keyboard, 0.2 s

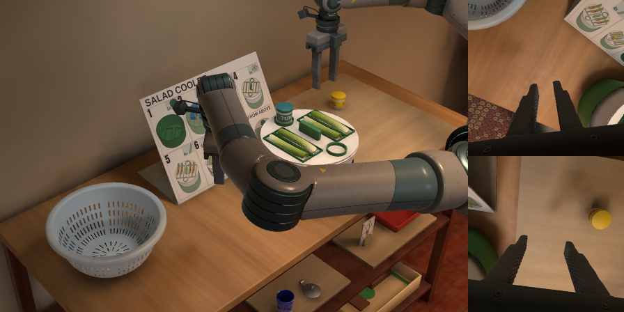R 288 996 1757, 4 100 -5, 73 0 68, 63. L -17 956 1240, 3 98 20, 12 -21 97, 26. Base. Camera 1172, 1 59 81, 100 -2 0

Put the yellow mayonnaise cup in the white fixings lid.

R> d23 f20 w38 i1 j1
